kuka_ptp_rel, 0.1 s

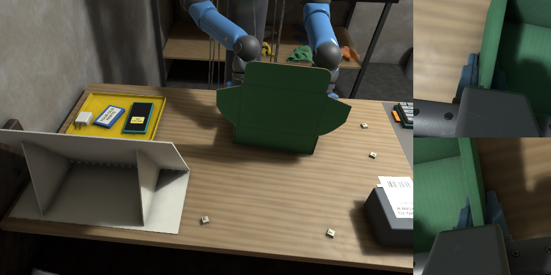R joints -33 -2 91 -20 -69 46, 472 -44 23, 47 -7 -88, -16 -99 0, 14. L joints -4 -4 94 3 -62 -6, 510 178 23, 46 -7 -88, -15 -99 0, 14. Torso joints 758. Base. Camera 1215 -101 683, -71 -4 -70, -5 100 0

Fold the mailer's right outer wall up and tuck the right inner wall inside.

R: PTP_REL {A1 0.02, A2 0.06, A3 -0.02, A4 0.06, A5 -0.10, A6 -0.04}
R: GRIP(53.8)
L: PTP_REL {A1 0.05, A2 0.10, A3 -0.06, A4 0.08, A5 -0.24, A6 -0.06}
L: GRIP(39.9)
